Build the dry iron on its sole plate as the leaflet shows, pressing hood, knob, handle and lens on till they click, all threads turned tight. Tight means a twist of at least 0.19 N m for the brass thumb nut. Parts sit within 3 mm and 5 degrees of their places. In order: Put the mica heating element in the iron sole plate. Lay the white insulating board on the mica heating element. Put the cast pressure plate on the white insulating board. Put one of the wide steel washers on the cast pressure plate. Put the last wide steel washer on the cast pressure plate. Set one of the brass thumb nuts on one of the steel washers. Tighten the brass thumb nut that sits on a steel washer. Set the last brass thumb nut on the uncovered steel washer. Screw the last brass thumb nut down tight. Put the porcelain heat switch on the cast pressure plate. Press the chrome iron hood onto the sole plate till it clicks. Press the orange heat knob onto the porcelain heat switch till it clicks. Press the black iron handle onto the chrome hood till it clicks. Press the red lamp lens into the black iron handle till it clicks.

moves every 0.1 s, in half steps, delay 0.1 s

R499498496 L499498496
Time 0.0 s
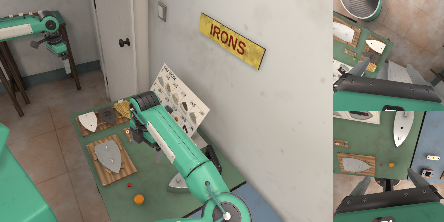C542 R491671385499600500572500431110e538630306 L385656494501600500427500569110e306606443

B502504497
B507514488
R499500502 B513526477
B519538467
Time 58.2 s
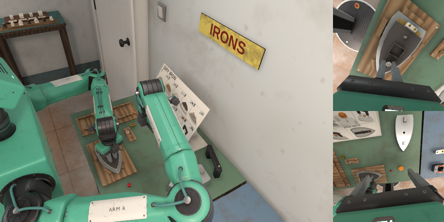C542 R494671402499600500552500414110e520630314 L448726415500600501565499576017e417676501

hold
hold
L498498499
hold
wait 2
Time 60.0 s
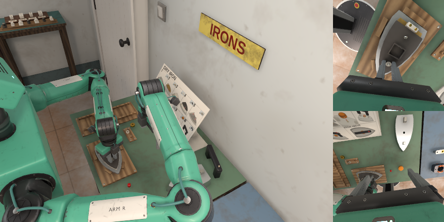C542 R494671402499600500552500414110e520630314 L448727415500600501565499576017e416677501

L498498499500500500500
hold
hold
hold
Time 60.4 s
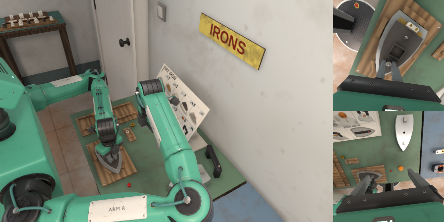C542 R494671402499600500552500414110e520630314 L448727415500600501565499576017e416677501

hold
hold
L500498500498500499500
hold
hold
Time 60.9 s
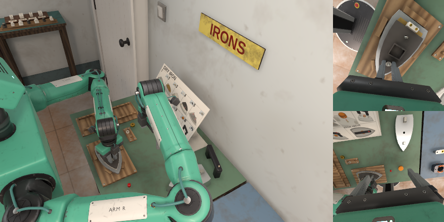C542 R494671402499600500552500414110e520630314 L448727415500600500565500576017e416677501

hold
L499498497500500500510
L499498497500500500509
hold
hold
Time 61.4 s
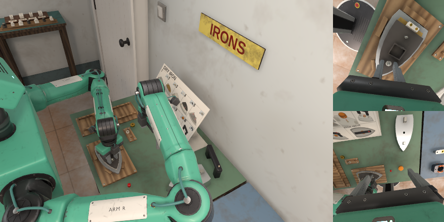C542 R494671402499600500552500414110e520630314 L448727415500600500565500576026e416677501

L498494499
L497476501
L498456506501498498500
L503452524501488498500
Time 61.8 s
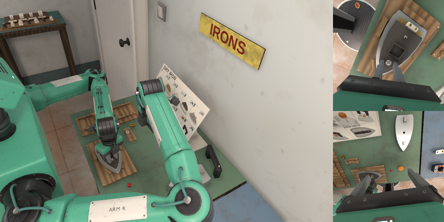C542 R494671402499600500552500414110e520630314 L448725415500600500565500576026e416676502

L509460545500472500503
L509476551500444500500
L507490549500420500500
L508496547500410500500
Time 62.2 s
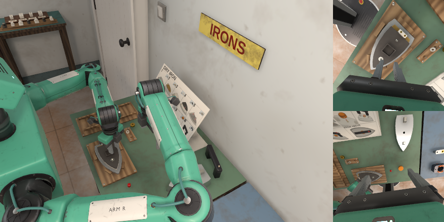C542 R494671402499600500552500414110e520630314 L450717423500600500545500589029e411671506

L509498549501408498500
L511502556501408498500e457498524
L512504561501408498500
L513504563501408498500
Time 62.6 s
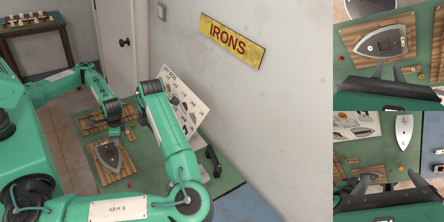C542 R494671402499600500552500414110e520630314 L453717434500600500478500598029e402672511

L513504563501408498500
L512506561501408498500
L510506554501408498500
L507508549501408498500
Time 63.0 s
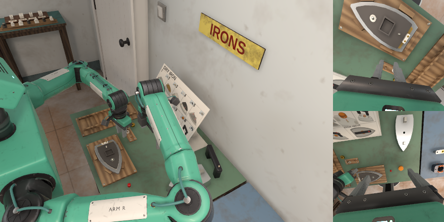C542 R494671402499600500552500414110e520630314 L456718448500600500420500560029e393673515

L509510545501412498500e474504508
L510514541501430498500
L508518539500452500500
L507526532500474500500
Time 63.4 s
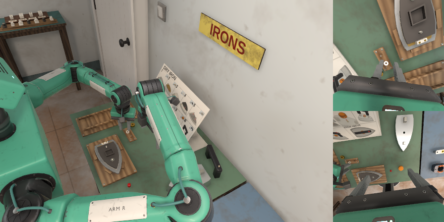C542 R494671402499600500552500414110e520630314 L458721459500600500400500502029e387675517

L505530525
L500518513
hold
L499500497
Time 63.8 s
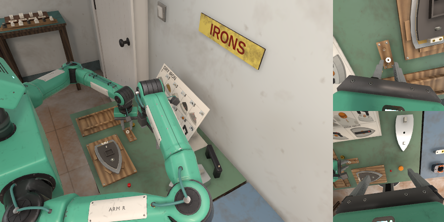C542 R494671402499600500552500414110e520630314 L460727464500600500401500490029e384677517

hold
hold
hold
L499496497
hold
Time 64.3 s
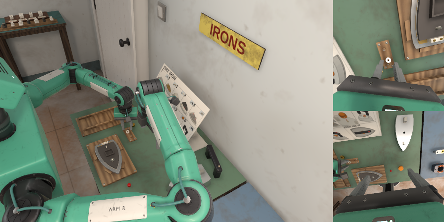C542 R494671402499600500552500414110e520630314 L460727464500600500400500490029e384677517

hold
L499498497
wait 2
L500510500
L501520503
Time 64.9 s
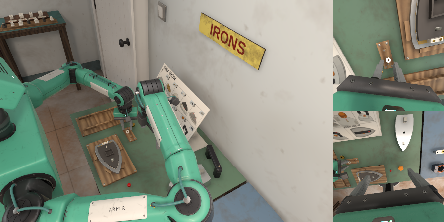C542 R494671402499600500552500414110e520630314 L460727464500600500400500490029e384677517

L500522500
L498518499
L498516499
L498514499
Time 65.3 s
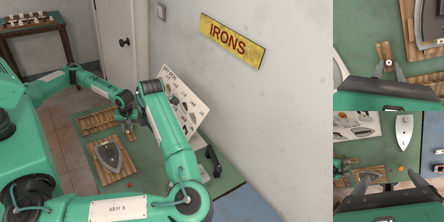C542 R494671402499600500552500414110e520630314 L460732464500600500400500490029e383679517

L499508497
hold
hold
L498498499500500500485
hold
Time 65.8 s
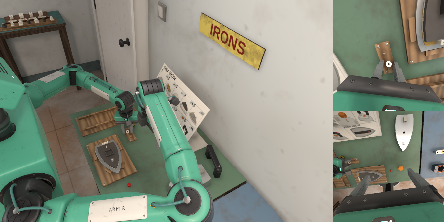C542 R494671402499600500552500414110e520630314 L460733464500600500400500490029e383680517

hold
hold
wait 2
L501494492
L502490486
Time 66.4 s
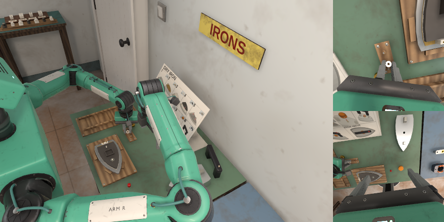C542 R494671402499600500552500414110e520630314 L460733464500600500400500490016e383680517

L503494484
L502502486
L499504491
L499502496501500498513
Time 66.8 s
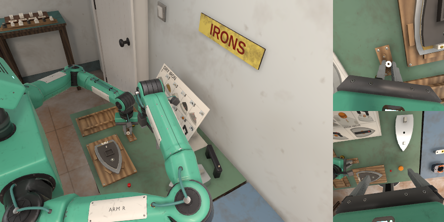C542 R494671402499600500552500414110e520630314 L461733461500600500400500490016e385680516

hold
L498498499500500500500
hold
hold
hold
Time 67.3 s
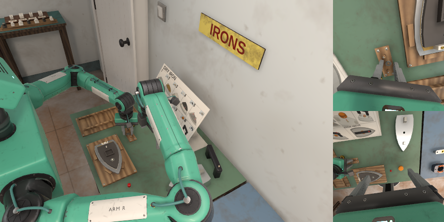C542 R494671402499600500552500414110e520630314 L460733461500600500400500490029e385681516

hold
L500494500
L500496500
L500504500
L499510497
L499510497
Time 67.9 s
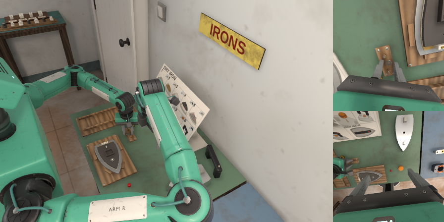C542 R494671402499600500552500414110e520630314 L461733462500600500400500490029e385681516

L498510499
L498498499
hold
hold
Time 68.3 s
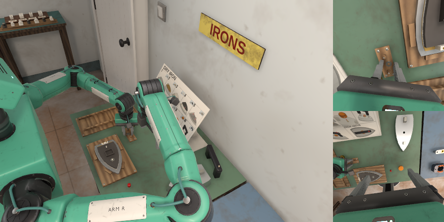C542 R494671402499600500552500414110e520630314 L461734462500600500400500490029e385681516

hold
hold
hold
hold
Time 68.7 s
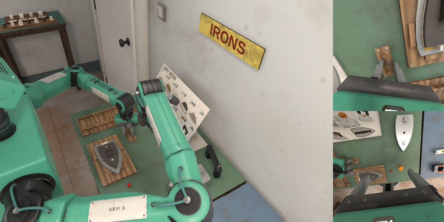C542 R494671402499600500552500414110e520630314 L461734462500600500400500490029e385681516

L499498497500500500484
hold
hold
hold
L500498500
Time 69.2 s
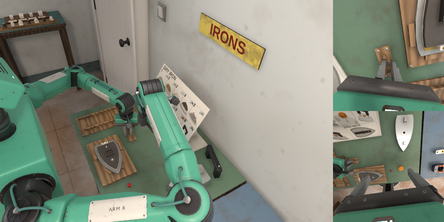C542 R494671402499600500552500414110e520630314 L461734461500600500400500490016e385681516

hold
hold
hold
L499470497
L496446494500504500500
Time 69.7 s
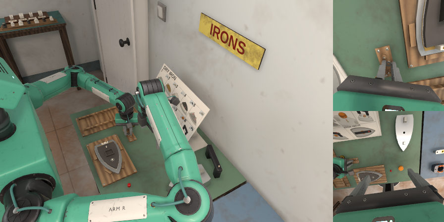C542 R494671402499600500552500414110e520630314 L461734462500600500400500490016e385681516

L483448480500522500500
L471464465500544500500
L470476463500570500500
L473486468499590502500e506484502
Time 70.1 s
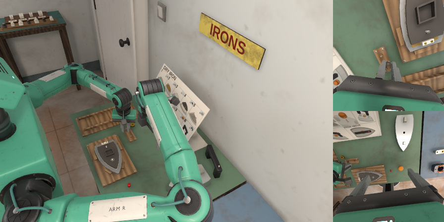C542 R494671402499600500552500414110e520630314 L458724458500600500400500507016e386677517

L473490468501598503500
L473490466499600502500
L471492461499602502500
L467492460500602500500
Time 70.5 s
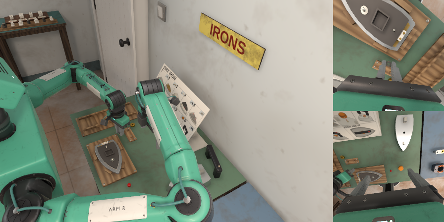C542 R494671402499600500552500414110e520630314 L452722451500600500430500571016e387675517

L468492462500600500500e511488497
L470492463501600503500e515488499
L473494466501600503500e515488499
L476496469499598502500
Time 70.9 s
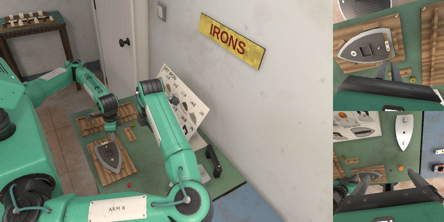C542 R494671402499600500552500414110e520630314 L445720442500600500499500600016e390673516

L478498472499588502500
L477500474499572502500
L479510474500542500500
L480518477
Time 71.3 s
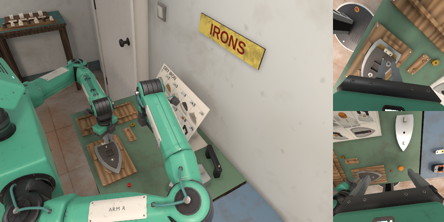C542 R494671402499600500552500414110e520630314 L440720436500600500560500580016e393672516

L488514486
L496504494
hold
hold
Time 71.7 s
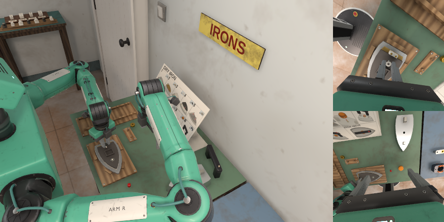C542 R494671402499600500552500414110e520630314 L438723433500600500565500576016e394674515

hold
L500500500
L500502500
L500506500
L500508500
L498510499
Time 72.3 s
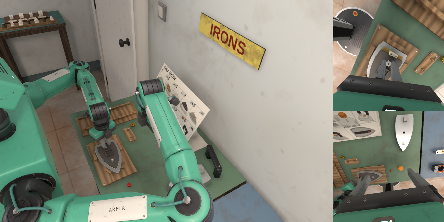C542 R494671402499600500552500414110e520630314 L438724433500600500565500576016e394674515

L498510499
L498510499
L498510499
L499510497
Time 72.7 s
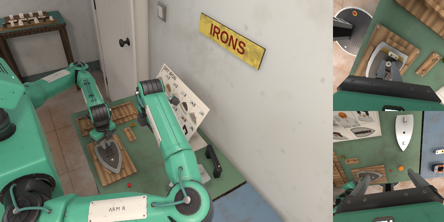C542 R494671402499600500552500414110e520630314 L438726433500600500564500576016e393676515

L499510497
L498498499
L498498499
hold
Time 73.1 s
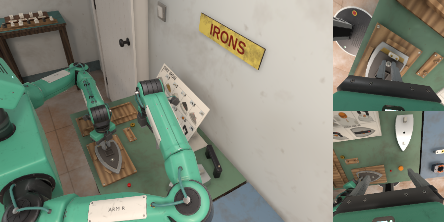C542 R494671402499600500552500414110e520630314 L438727433500600500564500576016e393676514

hold
hold
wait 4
L499498497502500501510
hold
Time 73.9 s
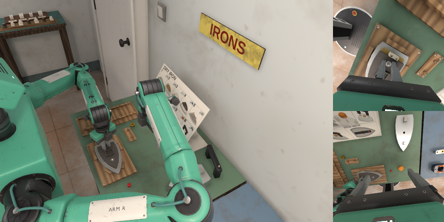C542 R494671402499600500552500414110e520630314 L438727433500600500565500576016e393676514

L498498499500500500500
hold
L498498499
hold
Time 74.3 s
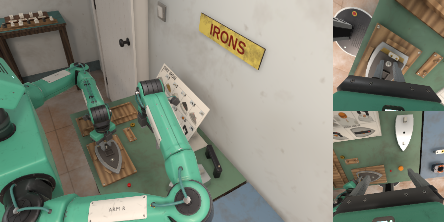C542 R494671402499600500552500414110e520630314 L438727433500600500565500576026e393676514

L500484500
L500460500
R495506509500498500460 L498442514500496500500
R487518527500494500460 L496436537501490503500
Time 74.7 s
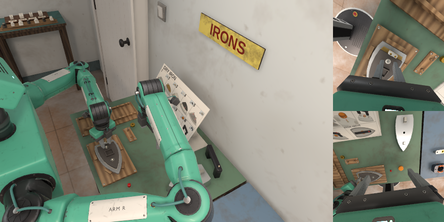C542 R494671402499600500552500414106e520630314 L438722434500600500564500576026e394674515

R476532553500490500460 L496448564503470505514
R469546576500486500466 L495470587505436510500
R464556591500482500500 L492488603506414515500
R460560598501480498500e487522603 L492498615505408516500
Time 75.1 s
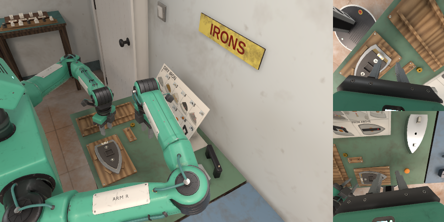C542 R489679415499600499559500419040e520633326 L438713449494600502535500594040e384667519

R460562598503480499500 L494504622503410518500
R460562598502480501500 L496506621499410516500e425490511
R462562597502480501500 L504508617497410516500e439490507
R461560599503480499500 L515508616493408515500
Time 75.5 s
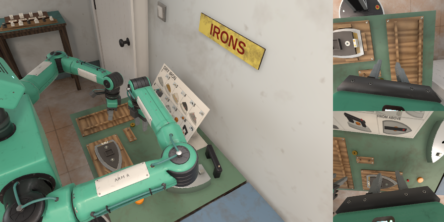C542 R481693437499600499571500429040e516639349 L437714476481598493466501594040e367665522

R460562596503480499500 L529506612489406513500
R460562596502480501500 L543506607488404511500
R463562595502478501500 L558506599487404508500
R466564592503478499500 L573506593485406508500
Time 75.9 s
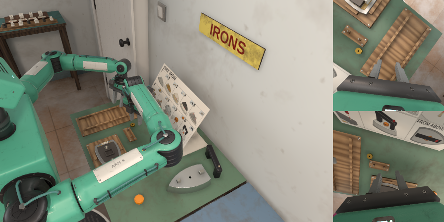C542 R472707459499600499581500441040e507647370 L445716501484594470412500548040e360665523

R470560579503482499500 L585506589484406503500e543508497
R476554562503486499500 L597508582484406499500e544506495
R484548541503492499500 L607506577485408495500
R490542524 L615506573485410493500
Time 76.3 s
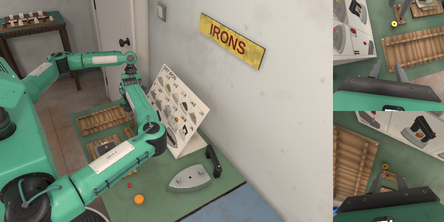C542 R466720476500600500588500452040e495655386 L464718522509589455402499478040e367667522

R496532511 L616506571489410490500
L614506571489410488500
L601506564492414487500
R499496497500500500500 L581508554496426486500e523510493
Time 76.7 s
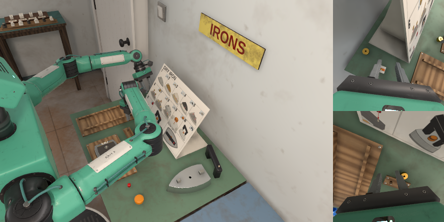C542 R466726478500600500588500452040e491659390 L488720539543582464438498422040e377671520

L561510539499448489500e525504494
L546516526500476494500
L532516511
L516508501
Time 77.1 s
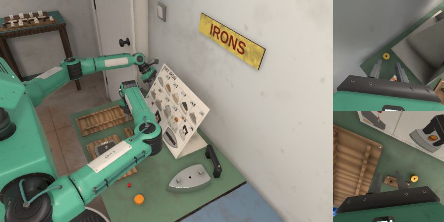C542 R466726478500600500588500452040e491660390 L499723548557579478465499406040e383672518

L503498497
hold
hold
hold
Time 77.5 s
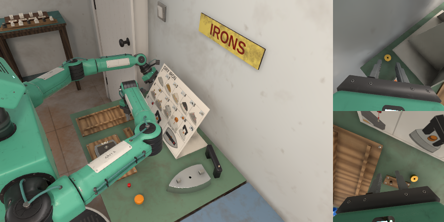C542 R466726478500600500588500452040e491659390 L500724548558579478465500406040e386673518

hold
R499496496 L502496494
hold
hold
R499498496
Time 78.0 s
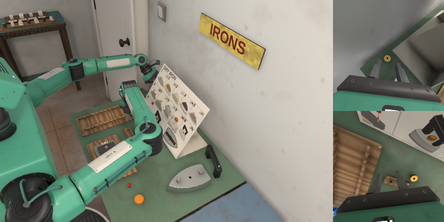C542 R466726478500600500588500452040e491659390 L501724548557579478465500406040e386673518

hold
R500498494
R508496482500506500500
R521494467500512500500
R533492450500522500500
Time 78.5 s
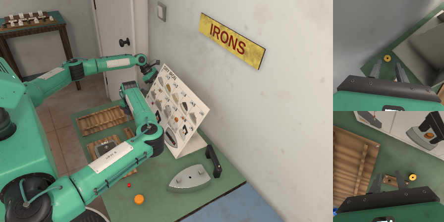C542 R467726476500600500586500449040e493659388 L501724548558579478465500406040e386673518

R539492439500528500500
R539494437500528500500
R535498444500522500500
R526506458500512500500
